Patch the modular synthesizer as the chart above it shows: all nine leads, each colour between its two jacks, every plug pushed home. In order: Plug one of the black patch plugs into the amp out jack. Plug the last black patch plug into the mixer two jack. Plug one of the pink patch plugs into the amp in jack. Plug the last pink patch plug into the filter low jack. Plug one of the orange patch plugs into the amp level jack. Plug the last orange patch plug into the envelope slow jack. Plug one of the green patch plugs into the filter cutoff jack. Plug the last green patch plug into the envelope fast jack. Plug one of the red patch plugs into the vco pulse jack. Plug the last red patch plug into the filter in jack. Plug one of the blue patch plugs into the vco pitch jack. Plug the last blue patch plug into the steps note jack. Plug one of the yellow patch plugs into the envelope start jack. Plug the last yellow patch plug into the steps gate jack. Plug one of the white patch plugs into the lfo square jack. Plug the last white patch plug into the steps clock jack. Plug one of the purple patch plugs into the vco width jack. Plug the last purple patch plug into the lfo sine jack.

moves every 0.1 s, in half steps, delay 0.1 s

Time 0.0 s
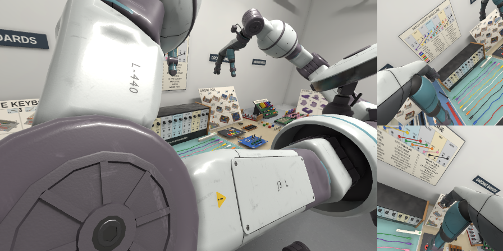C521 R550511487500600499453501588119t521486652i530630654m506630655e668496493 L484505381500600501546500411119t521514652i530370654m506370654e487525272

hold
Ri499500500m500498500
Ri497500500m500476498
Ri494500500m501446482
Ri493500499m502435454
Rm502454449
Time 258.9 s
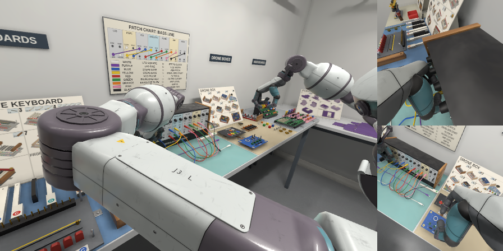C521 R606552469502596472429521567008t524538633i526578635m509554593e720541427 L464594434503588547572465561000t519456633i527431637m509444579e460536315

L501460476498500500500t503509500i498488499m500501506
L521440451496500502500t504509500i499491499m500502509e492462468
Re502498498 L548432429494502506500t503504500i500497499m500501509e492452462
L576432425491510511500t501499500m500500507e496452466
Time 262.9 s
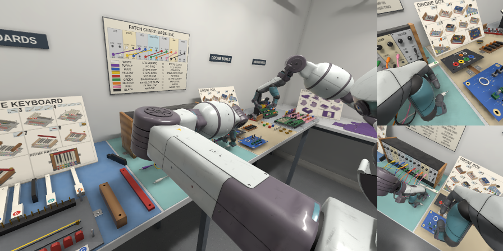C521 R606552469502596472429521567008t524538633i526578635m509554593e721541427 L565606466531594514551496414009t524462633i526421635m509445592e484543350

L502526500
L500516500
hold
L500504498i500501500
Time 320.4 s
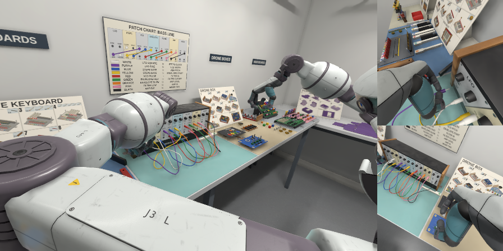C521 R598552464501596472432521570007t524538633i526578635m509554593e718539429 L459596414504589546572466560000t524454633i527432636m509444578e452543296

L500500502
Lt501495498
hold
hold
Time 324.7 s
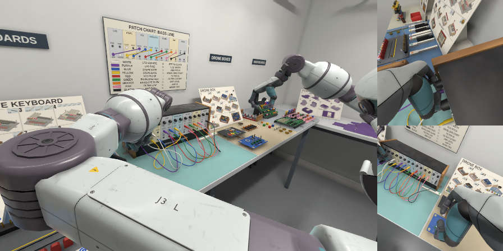C521 R599552463501596473432520570007t524538633i526578635m509554593e717540429 L453595423502589546570466563000t520453632i527432636m509444579e454543304

L496504502
L494504502
hold
hold
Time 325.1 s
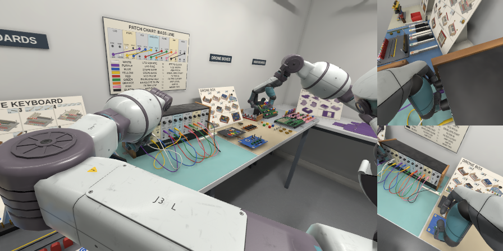C521 R598552464501596472432521570007t524538633i526578635m509554593e717540429 L453595422502589546570466563000t520453632i528432636m509444579e454543304

hold
Lt508475484i506525481
L494502502t504487493i503513492
L494502500t501500500i500501500
Lt499501500i499500500
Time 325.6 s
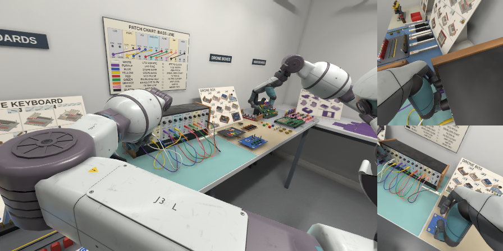C521 R598552463501596472432521570007t524538633i526578635m509554593e717540429 L453595422502589545570466563000t521454633i529432636m509444579e454543304

L492500504i497499500
Lt499500500i499498500
L500504498t500501500i499497500
L502504496502502500500t500505500i498492500m500500501
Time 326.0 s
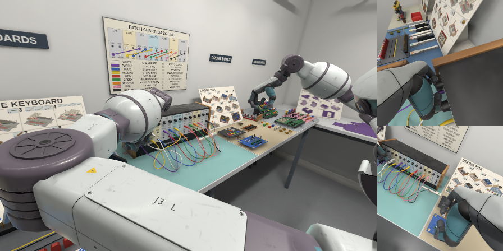C521 R598552464501596472432521570007t524538633i526578635m509554593e717540429 L453595422502589546570466563000t520456633i528432636m509444579e454543303

L504504494t502508500i498489499m500501507
L505504490502504502500t504508500i499493499m500500507
L507502488502504502500t503503500i500498500m500500507
L507502490t502498500m500500507
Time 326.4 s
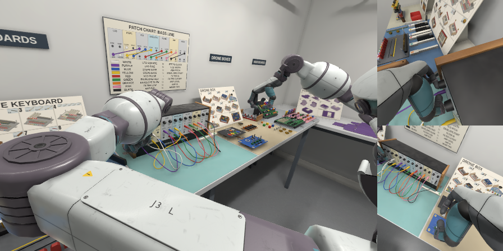C521 R598552464501596472432521570007t524538633i526578635m509554593e717540429 L453595421502588547571466562010t522463633i526422635m509445584e453544301

Li500501500m500501506
hold
L500500502m500500502
Li500502500
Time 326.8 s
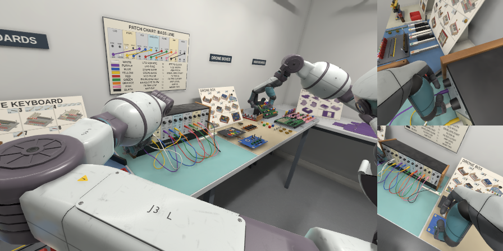C521 R598552464501596472432521570007t524538633i526578635m509554593e717540429 L454595420502588547571465561007t524462633i526422635m509446592e453544300

L504498500t500497500i501505500
L506498500t500496500
Li501505500
L502500500t500497500i500505500
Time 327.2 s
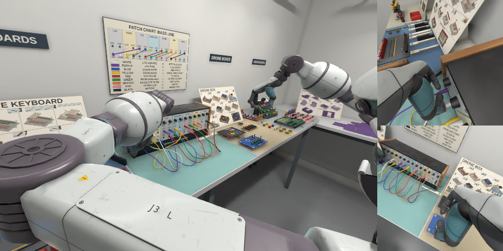C521 R598552464501596472432521570007t524538633i526578635m509554593e717540429 L455595420502588547571465561003t524459633i527426635m509445593e453544300

Lt500497500i500505500
Lt500497500i500505500
Lt500496500i501504500
Lt500501500i500501500
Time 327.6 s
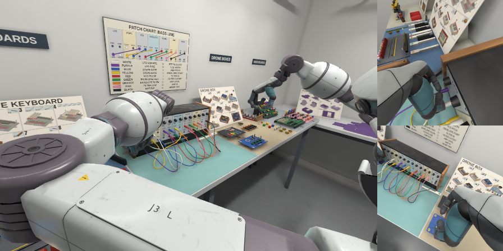C521 R598552464501596472432521570007t524538633i526578635m509554593e717540429 L455595420502588547571465561000t524456633i527431636m509445593e453544300

Lt501498498i501503498m500500499
Lt501496498i501504497m500500498
hold
Lt500495499m500500498
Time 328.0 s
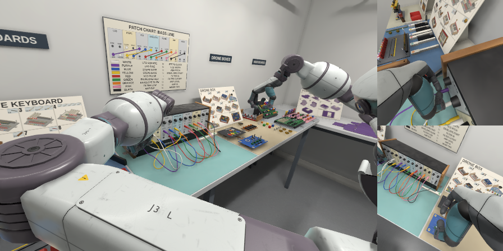C521 R598552464501596472432521570007t524538633i526578635m509554593e717540429 L455595420502588547571465561000t525455633i528433635m509445591e453544300

Lt500495498i500505498m500500498
hold
Lt501494497i501506497m500500498
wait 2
Lt501492496i502507496
hold
Lt501491496i501509496m500500499
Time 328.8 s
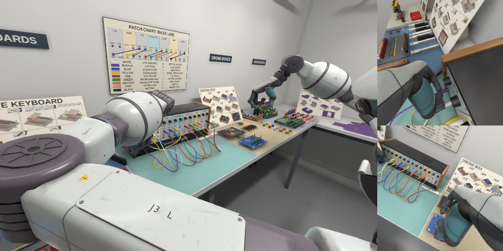C521 R598552464501596472432521570007t524538633i526578635m509554593e717540429 L455595420502588547571465561000t524455633i528433635m509445588e453544300

L498500500
Lt501490495i502510495
hold
Lt501488495i502511494m500500499
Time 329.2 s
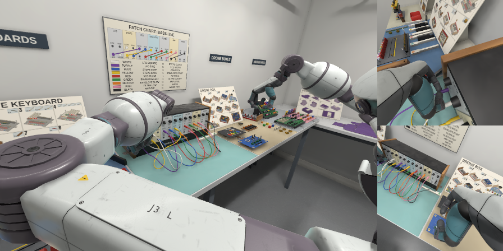C521 R598552464501596472432521570007t524538633i526578635m509554593e717540429 L455595420502588547571465561000t524455634i528434636m509445587e453544300

hold
L498500504t501487494i501512493
L496502504t502486493i503513492m500500499
L496502506
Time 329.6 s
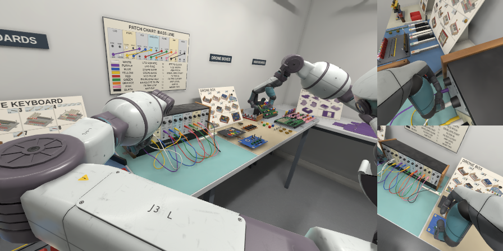C521 R598552464501596472432521570007t524538633i526578635m509554593e717540429 L455595420502588547571465561000t524454634i527434636m509445586e453544300

L494502506
L494502508498500502500t503485492i503515491m500500499
L493502508
Lt503484491
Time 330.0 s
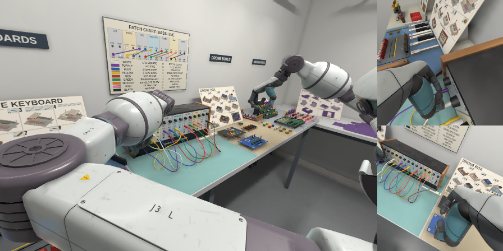C521 R598552463501596472432521570007t524538633i526578635m509554593e717540429 L455595420502588547572466561000t523454634i528434636m509445585e453544300

L489502511t503483491i503516490
L487502515
L485502517t503482490i503517489m500500499
L483502519
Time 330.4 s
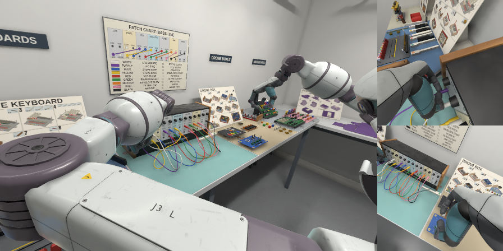C521 R598552463501596473432520570007t524538633i526578635m509554593e717540429 L454595420501588547572467561000t521454634i528433636m509445585e453544301

L483504519t506481489i504518488e505492512
L483504519
L498504502
Lt509480489i504520487m500500499
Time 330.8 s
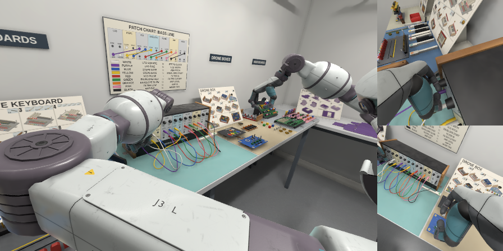C521 R599551463501596473432520570007t524538633i526578635m509554593e717539429 L453595421501588547572467561000t517454633i527433636m509445584e454543302

hold
hold
Lt508479488i504521486m500500499
hold
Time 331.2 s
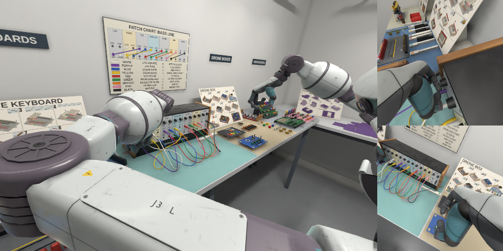C521 R598552463501596472432521570007t524538633i526578635m509554593e717539429 L454595421501588547572467561000t519454633i528433636m509445583e453543302

Lt508478487i504522485
Lt508484491i503515489m500500501
L498502502t506501497i500496496m499500506
L500502502t504515501i497481499m499500508
L500502500t504518502i497477500m500500508
Lt502518503m500501504
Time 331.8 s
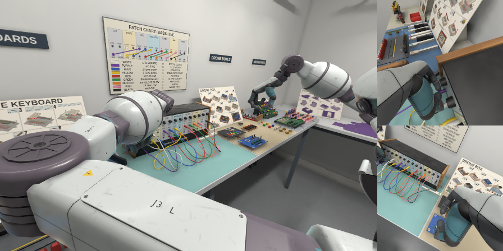C521 R598552464501596472432521570007t524538633i526578635m509554593e717539429 L454595421502588547572467561001t522458632i527427634m508446588e454543302

L502498496t501507500i499494500m500500503
L499482490m500500501
L499464482t500500499
L512444465498500502500
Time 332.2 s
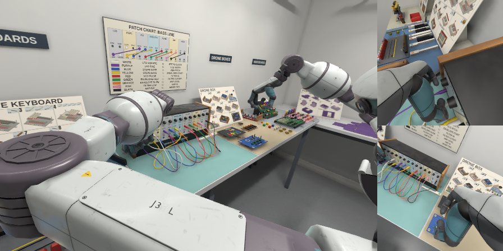C521 R598552464501596472432521570007t524538633i526578635m509554593e717539429 L454594420502588547572467561025t524473634i525411635m508446593e453543301

L533432444494500504500
L549426423493504508500e494458460
L559426410489508511500e493452450
L552428401487520513500e492458436
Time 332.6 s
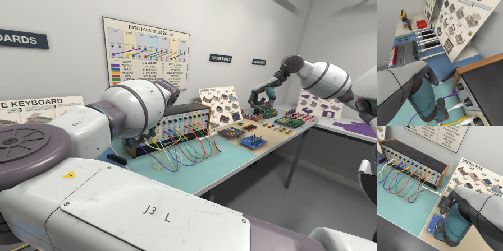C521 R598552464501596472432521570007t524538633i526578635m509554593e717539429 L459581409499590544573471561025t524473633i525411635m509446593e452537294

L540426395485532513500e491458418
L525430388483542513500e492462402
L517428387483548513500e495466390
L511432387483548513500e499474384
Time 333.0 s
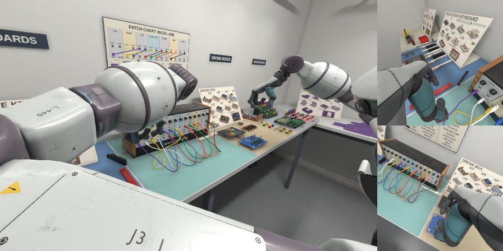C521 R598552464501596472432521570007t524538633i526578635m509554593e717539429 L468567388497593536587484547025t524473633i525411635m509446593e450528278

L511436391485548515500
L509446411489540513500
L506460434493530510500
L504480464494518504500
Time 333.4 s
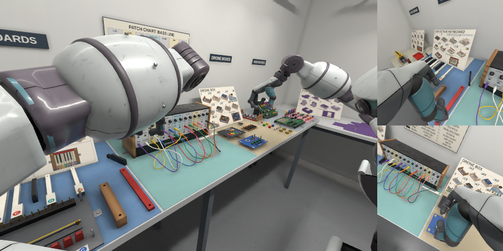C521 R598552463501596472432521570007t524538633i526578635m509554593e717540429 L470554366497596528598497518025t524473633i525411635m509446593e450525255

L501492488
hold
hold
hold
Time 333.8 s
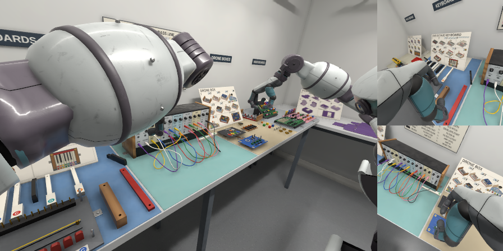C521 R598552464501596472432521570007t524538633i526578635m509554593e717540429 L471551361498596526600500510025t524473633i525411635m509446593e451525249

hold
hold
hold
hold
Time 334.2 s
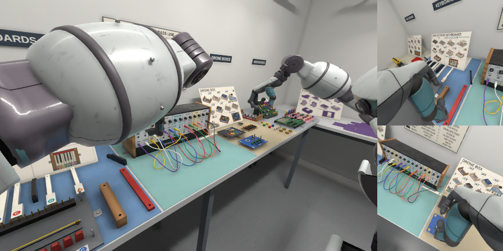C521 R598552464501596472432521570007t524538633i526578635m509554593e717540429 L471551361498597526600500510025t524473633i525411635m509446593e451525249

hold
hold
hold
hold
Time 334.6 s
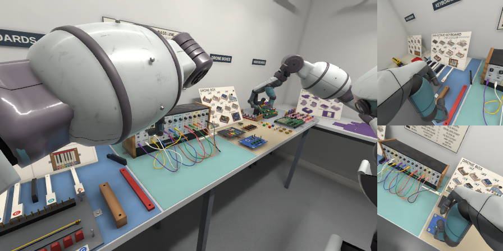C521 R598552464501596472432521570007t524538633i526578635m509554593e717540429 L471551361498597526599500510025t524473633i525411635m509446593e451525249

hold
hold
hold
hold
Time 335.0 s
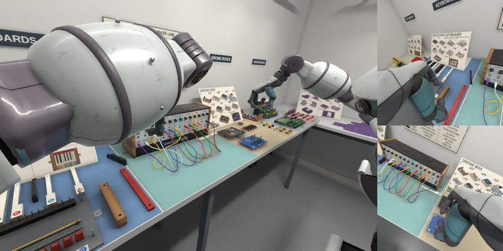C521 R598552464501596472432521570007t524538633i526578635m509554593e717540429 L471551361498597526599500510025t524473633i525411635m509446593e451525249

done
